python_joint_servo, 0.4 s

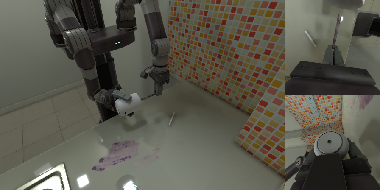R joints -2 64 54 73 -22 -102 84, 519 -93 110, 92 39 4, 5 -2 -100, 84. L joints -13 56 8 80 3 37 94, 524 71 113, -1 -3 -100, -99 12 1, 9. Torso joints 834. Camera 946 -288 552, -65 41 -63, 57 82 -6
right.servo_j([-0.031, 1.109, 0.937, 1.280, -0.383, -1.785, 1.465])
right.gripper.move(0.084)
left.servo_j([-0.235, 0.971, 0.145, 1.392, 0.054, 0.639, 1.646])
left.gripper.move(0.009)
torso.move(0.834)

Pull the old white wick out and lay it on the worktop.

right.servo_j([-0.032, 1.108, 0.937, 1.281, -0.383, -1.785, 1.465])
right.gripper.move(0.073)
left.servo_j([-0.228, 0.970, 0.146, 1.393, 0.047, 0.639, 1.644])
left.gripper.move(0.000)
